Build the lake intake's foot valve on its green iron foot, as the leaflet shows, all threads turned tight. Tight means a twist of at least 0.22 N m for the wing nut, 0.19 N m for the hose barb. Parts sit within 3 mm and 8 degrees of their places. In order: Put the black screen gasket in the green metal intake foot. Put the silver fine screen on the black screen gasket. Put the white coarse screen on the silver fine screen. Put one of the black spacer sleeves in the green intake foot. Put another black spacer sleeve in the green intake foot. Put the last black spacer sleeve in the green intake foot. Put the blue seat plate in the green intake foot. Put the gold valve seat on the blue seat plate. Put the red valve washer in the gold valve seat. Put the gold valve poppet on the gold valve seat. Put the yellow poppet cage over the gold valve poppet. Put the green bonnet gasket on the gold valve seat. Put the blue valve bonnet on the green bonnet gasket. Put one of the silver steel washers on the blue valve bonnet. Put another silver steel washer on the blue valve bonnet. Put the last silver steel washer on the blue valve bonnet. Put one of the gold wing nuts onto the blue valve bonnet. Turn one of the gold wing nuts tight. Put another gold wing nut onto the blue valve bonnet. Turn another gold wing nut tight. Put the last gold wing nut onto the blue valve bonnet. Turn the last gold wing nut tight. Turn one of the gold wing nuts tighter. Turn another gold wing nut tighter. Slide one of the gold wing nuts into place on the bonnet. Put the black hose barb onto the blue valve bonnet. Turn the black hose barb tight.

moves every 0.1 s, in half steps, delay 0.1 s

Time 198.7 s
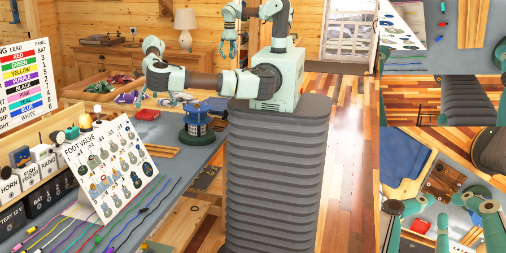C522 R557610794500600500462500407030t500477646i520512647m480512647e626556776 L465631659500600500488500599142t500588644i576456643m424456643e476587591

R507496498
R513496504499500502500
R518500509
R525502514499498504500
R528502517499496504500
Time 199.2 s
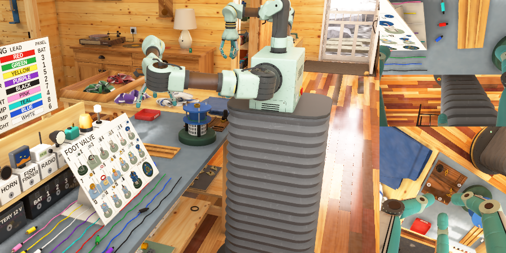C522 R559610795499600499462499407030t500477646i520512647m480512647e629557776 L465631659500600500488500599142t500588644i576456643m424456643e476587591

R532504518498496506500
R534506518498496506500 L501498496
R539510518498496506500
R539516518496494505500
R538520519496492507500
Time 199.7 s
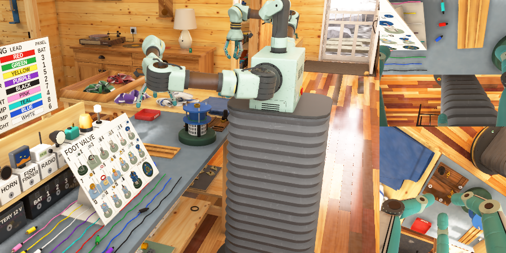C522 R565612799495600498465496406030t500477646i520512647m480512647e634562777 L465631659500600500488500599142t500588644i576456643m424456643e476587591

R536526519494490507500
R535530516493488508500
R532534513493486508500
R524538511493482508500e518556509
R517540507493480508500e511560512
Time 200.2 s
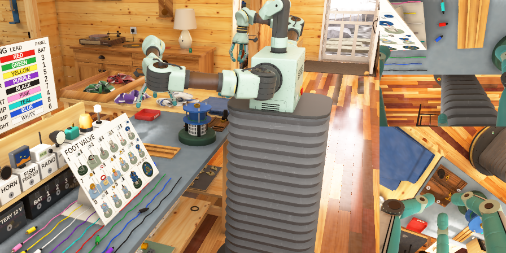C522 R573619804489599492474489404030t500477646i520512647m480512647e643573778 L465631659500600500488500599142t500588644i576456643m424456643e476587591

R507544504493478510500e504564514
R498544499495474511500e498564514
R488544497495472511500e487564517
R479544492497468510500e480566519
R470540489497466510500e471562521
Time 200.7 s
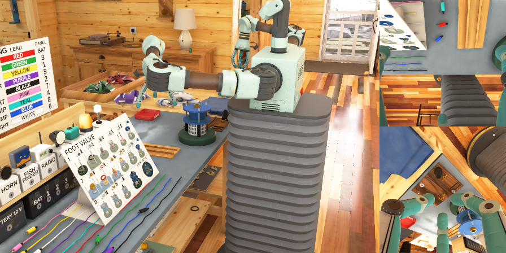C522 R573627805484598485490484402030t500477646i520512647m480512647e643583780 L465631659500600500488500599142t500588644i576456643m424456643e476587591

R460534486499462510500e460556522
R452530486500460508500
R446524484502460509500
R442516483504458509500e442536519 Le503500505
R441510481506456508500e441524516 Le501500504
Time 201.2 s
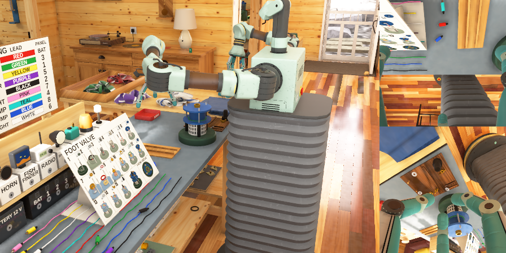C522 R564635803482596479518483403030t500477646i520512647m480512647e636594784 L465631659500600500488500599142t500588644i576456643m424456643e476587591

R439506480508452507500e437512517 Le501500504
R440502478511450505500e433506516 Le501502504
R442498479512448503500e431502515
R445492480512448501500e434492512 Le501500504
R451486483514448502500e435484508
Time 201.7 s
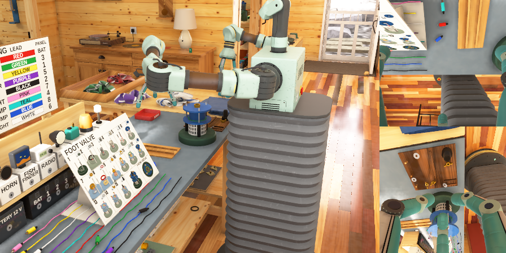C522 R550637799486597479555490417030t500477646i520512647m480512647e621597787 L465631659500600500488500599142t500588644i576456643m424456643e476587591

R454482487515450500500e440476505 Le501500504
R460478488515452500500e447472503
R465474492515456498500e448466501
R469470493515460498500e452466501
R474470497516464496500e454468499
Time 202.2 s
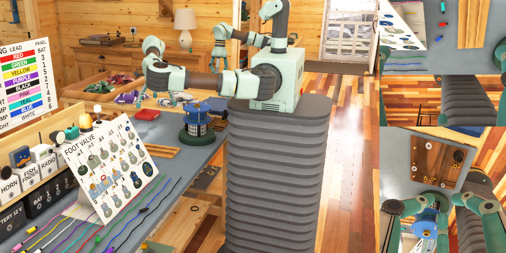C522 R541634797492598484579496439030t500477646i520512647m480512647e613593788 L465631659500600500488500599142t500588644i576456643m424456643e476587591

R478470498516468496500e461464497
R482470499516470496500
R485470500514474496500
R489472501511478497500
R494476500509484496500e478474496
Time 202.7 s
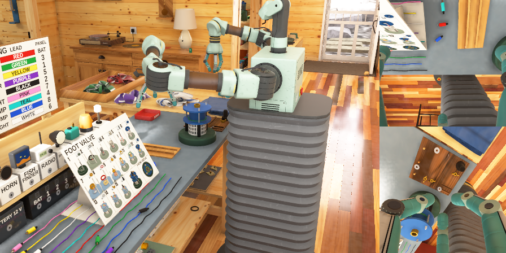C522 R536629797498600494591500459030t500477646i520512647m480512647e606586787 L465631659500600500488500599142t500588644i576456643m424456643e476587591

R496478501509486498500e485474496
R498482499507490498500
R498486499
R499492498502496499500
hold
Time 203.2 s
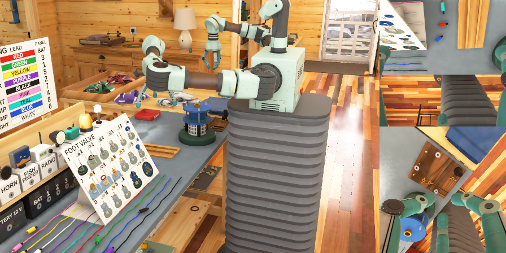C522 R535625798500600500595500469030t500477646i520512647m480512647e603581787 L465631659500600500488500599142t500588644i576456643m424456643e476587591

hold
hold
hold
R500510500
R497528503
R493560510
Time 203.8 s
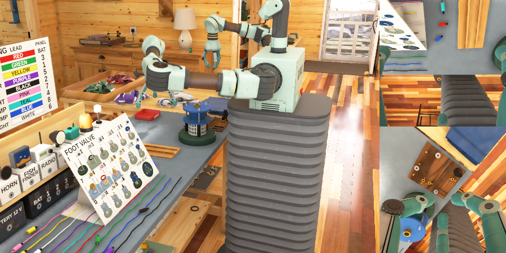C522 R535626798500600500595500470030t500477646i520512647m480512647e603582787 L465631659500600500488500599142t500588644i576456643m424456643e476587591

R489586516
R486608521
R483616522
R483620522
R483622522
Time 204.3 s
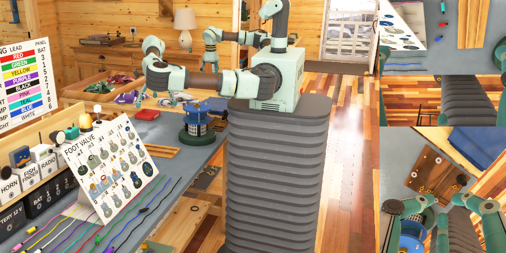C522 R532644802501600500595499470030t500477646i520512647m480512647e601589788 L465631659500600500488500599142t500588644i576456643m424456643e476587591

R483622522
R484622520
R484622518
R486622519
R489616516499502502500
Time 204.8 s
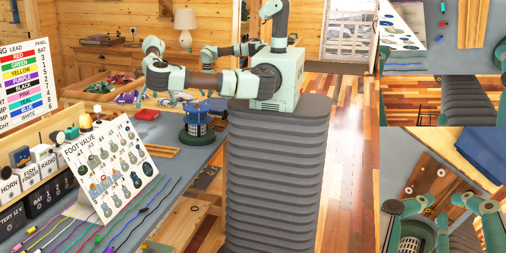C522 R528673808501600500595499470030t500477646i520512647m480512647e593603787 L465631659500600500488500599142t500588644i576456643m424456643e476587591

R492608512
R494588507
R497566503
R500542500
R501526498
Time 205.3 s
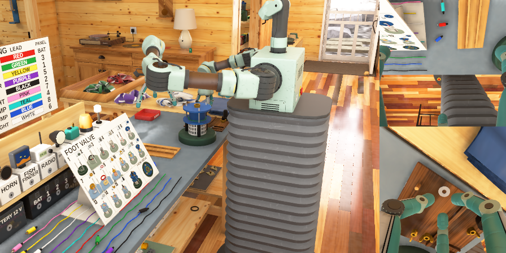C522 R526694811500600499595499469030t500477646i520512647m480512647e588612785 L465631659500600500488500599142t500588644i576456643m424456643e476587591

R501510496502500501500
hold
hold
R502496499
hold
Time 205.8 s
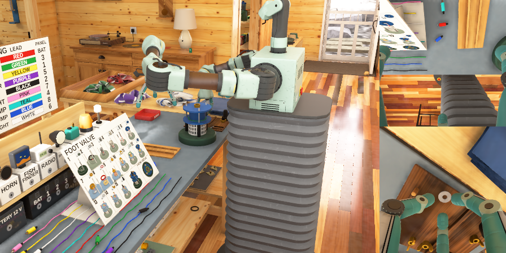C522 R526697811500600500595500469030t500477646i520512647m480512647e587613784 L465631659500600500488500599142t500588644i576456643m424456643e476587591

hold
R505504497
R507512496
R507520496
R506522495
R503518497
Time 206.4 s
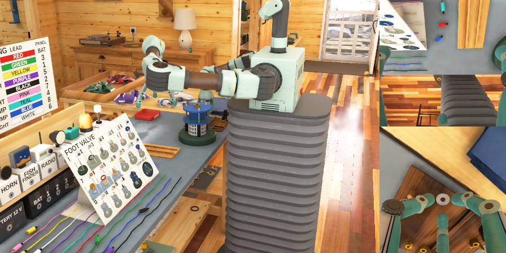C522 R527699811500600500595500469030t500477646i520512647m480512647e588614784 L465631659500600500488500599142t500588644i576456643m424456643e476587591

R501512496
hold
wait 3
R501500498
R501502498
R501504496
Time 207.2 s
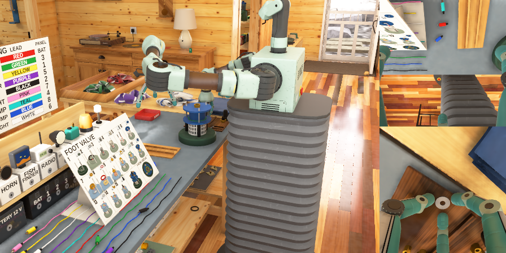C522 R527702811500600500595500469030t500477646i520512646m480512646e587616784 L465631659500600500488500599142t500588644i576456643m424456643e476587591

R501496496
hold
Ri500500501
hold
hold
hold
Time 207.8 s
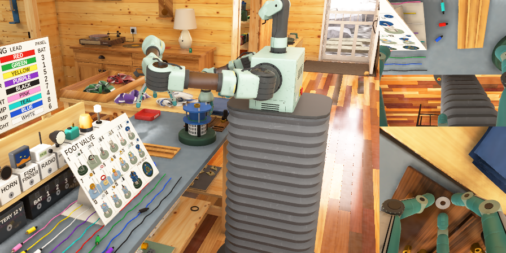C522 R527702810500600500595500469030t500477646i520512647m480512646e587616784 L465631659500600500488500599142t500588644i576456643m424456643e476587591

Rt500503500i497498500m502498500
Rt500511500i490494499m510494500
Rt500502499i496497498m503498499
Rt500505498i491495496m508496497
Rt500506498i491495496m509495496
Rt500507498
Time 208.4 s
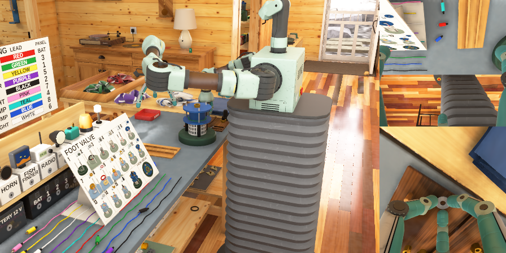C522 R527702810500600500595500469017t500483645i513508645m486508646e587616784 L465631659500600500488500599142t500588644i576456643m424456643e476587591

Rt500498502i503502503m498501502
Rt500500502i502501503m498501503
Rt500499501i502501501m499501501
Rt500505498i495497498m505497498
Rt500506498i494496497m507496497
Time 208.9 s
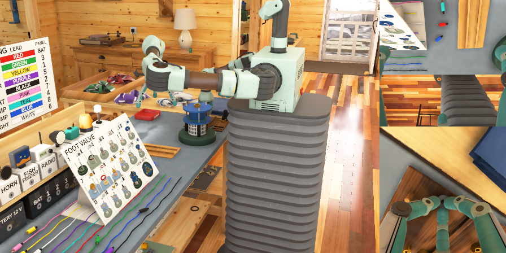C522 R527702810500600500595500469008t500487646i509505645m490506645e587616784 L465631659500600500488500599142t500588644i576456643m424456643e476587591

Rt500505498
Rm504498498
R501488496t500498502i503503503m497502503
R501476496t500499501i500501501m500500501
R501456496t500503499i495498498m504498498
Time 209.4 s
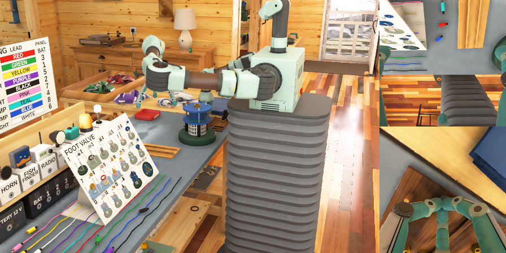C522 R527701810500600500595500469002t500490646i508504645m492504645e587615784 L465631659500600500488500599142t500588644i576456643m424456643e476587591

R501436490t500499501i502501501m498502501
R498412477m497502501
R496396457
R494392434
R491400416
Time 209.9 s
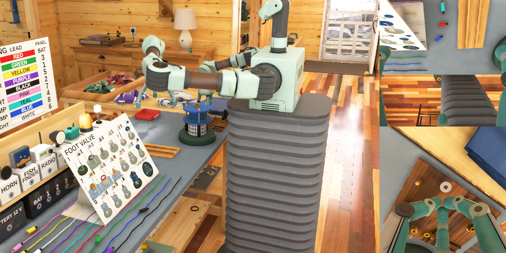C522 R526688807500600500595500469006t500489647i509505646m491505646e591608786 L465631659500600500488500599142t500588644i576456643m424456643e476587591

R487414400
R484424389
R484432383
R485436381
R485438381
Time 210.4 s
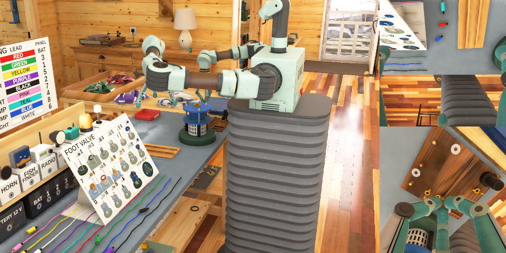C522 R523669785500600500595500469007t500489647i510505646m490506646e593600787 L465631659500600500488500599142t500588644i576456643m424456643e476587591

R485440381
R483440378
R485440379
R485440379
R485440379
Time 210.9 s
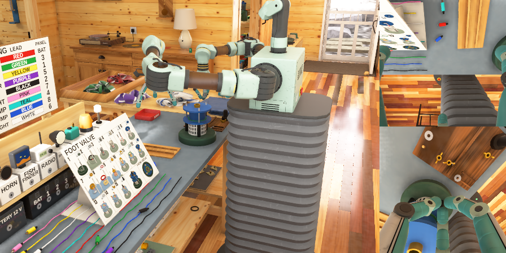C522 R520658762500600500595500469007t500489647i510505646m490506646e586597786 L465631659500600500488500599142t500588644i576456643m424456643e476587591

R483440378
R483442378
R483448378
R484460377
R487490388
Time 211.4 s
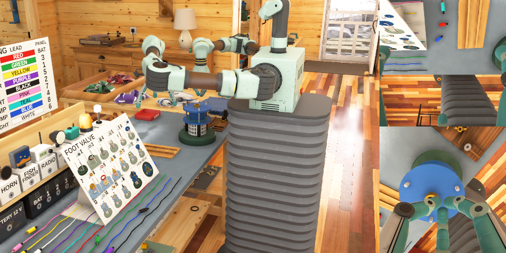C522 R516646737500600500595500469007t500489647i510505646m490506646e571591780 L465631659500600500488500599142t500588644i576456643m424456643e476587591

R489520403
R494544436
R497550462
R501542484
R502530492
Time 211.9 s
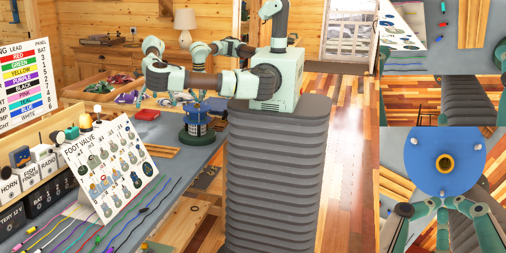C522 R513649718500600500595500469007t500489647i510505646m490506646e557595773 L465631659500600500488500599142t500588644i576456643m424456643e476587591

hold
hold
hold
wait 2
R502498501
R501498502
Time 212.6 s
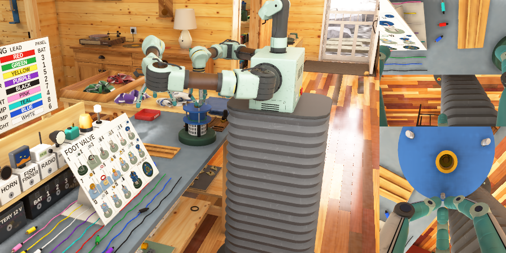C522 R513654717500600500595500469007t500489647i510505646m490506646e557598773 L465631659500600500488500599142t500588644i576456643m424456643e476587591

hold
hold
hold
R502482501t500497500i503502500m497502500
R503464505t500488500i510506500m490506500
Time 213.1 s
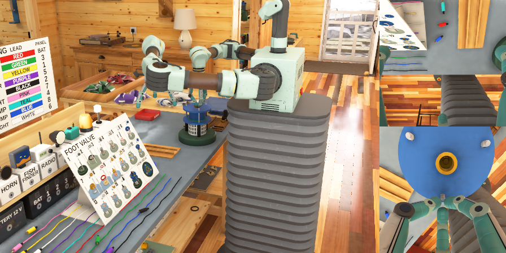C522 R513654718500600500595500469007t500489647i510505646m490506646e557598773 L465631659500600500488500599142t500588644i576456643m424456643e476587591

R504442522
R510434545
R515454577
R520484604
R522518619
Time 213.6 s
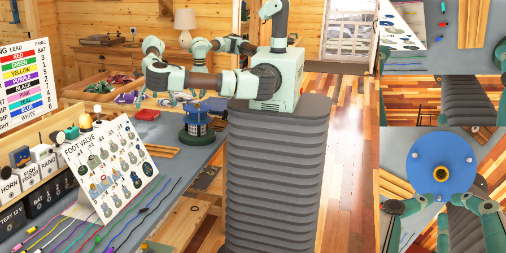C522 R514644727500600500595500469030t500477647i519511646m480511646e562591776 L465631659500600500488500599142t500588644i576456643m424456643e476587591

R520536623
R521548621
R519552620
R521554621
R521554621
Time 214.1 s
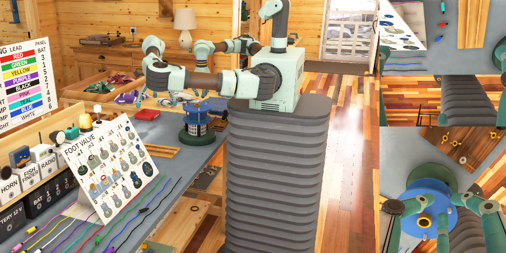C522 R518653753500600499595500469030t500477647i520511647m480512646e580594784 L465631659500600500488500599142t500588644i576456643m424456643e476587591

R522554619
R520554618
R520554618
R520554618
R520554618
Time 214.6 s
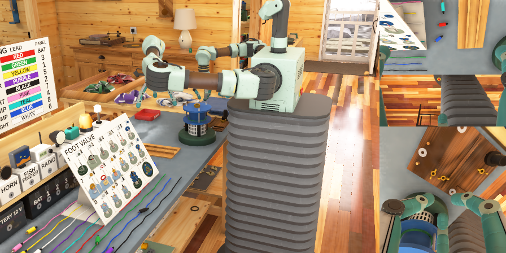C522 R522665779500600499595499469030t500477647i520511647m480512646e592599787 L465631659500600500488500599142t500588644i576456643m424456643e476587591

R520556616
R520566610
R518576601
R514588581
R511592564
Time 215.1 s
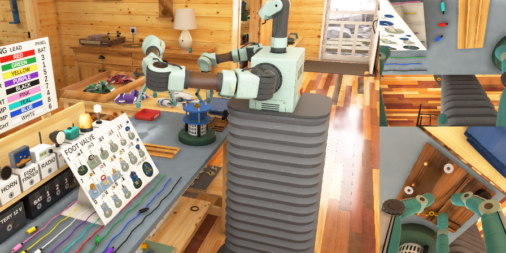C522 R526680804500600499595499469030t500477647i520511647m480512646e593604787 L465631659500600500488500599142t500588644i576456643m424456643e476587591

R507584540
R506568521
R504546507
R502528501
R501512498
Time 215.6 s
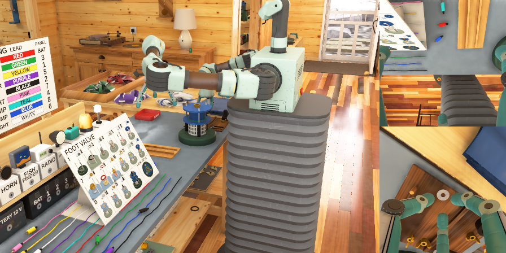C522 R527696811500600499595500469030t500477647i520511647m480512646e589613785 L465631659500600500488500599142t500588644i576456643m424456643e476587591

hold
hold
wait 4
R502496494
hold
hold
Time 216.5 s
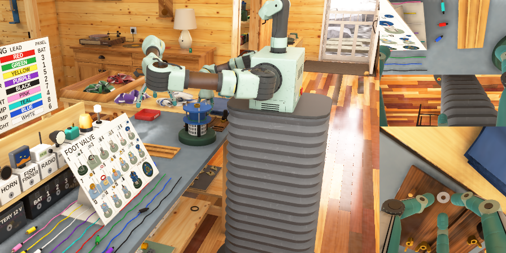C522 R527697811500600500595500469030t500477647i520511647m480512646e589614785 L465631659500600500488500599142t500588644i576456643m424456643e476587591

hold
R503504497
R503512497500498500500
R503520497
R503522497
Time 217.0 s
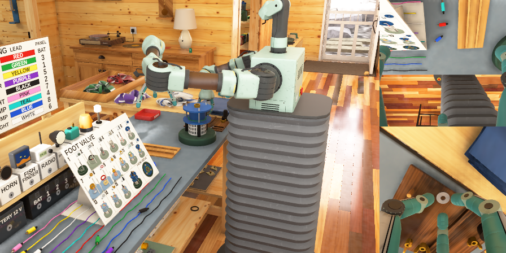C522 R527699811500600500595500470030t500477647i520511647m480512646e588615784 L465631659500600500488500599142t500588644i576456643m424456643e476587591

R503518497
R501512496
hold
hold
hold
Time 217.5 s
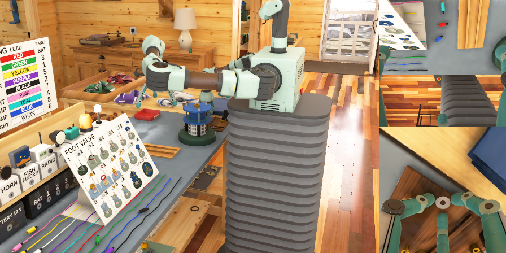C522 R527702811500600500595500470030t500477647i520512646m480512646e588616784 L465631659500600500488500599142t500588644i576456643m424456643e476587591

hold
Rt500508500i493496500m507496500
Rt500503500i498499500m502499500
Rt500505498i494496498m506497498
Rt500507497i491495496m509495496
R503498497
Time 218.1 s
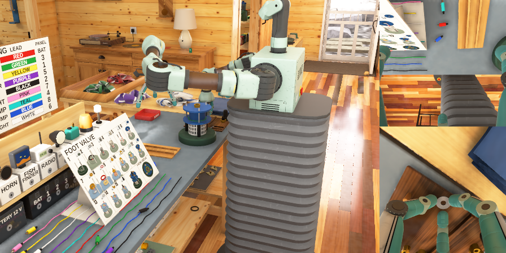C522 R527702811500600500595500470020t500482646i515509646m485509646e588616784 L465631659500600500488500599142t500588644i576456643m424456643e476587591

hold
hold
hold
R501488496
R501480496
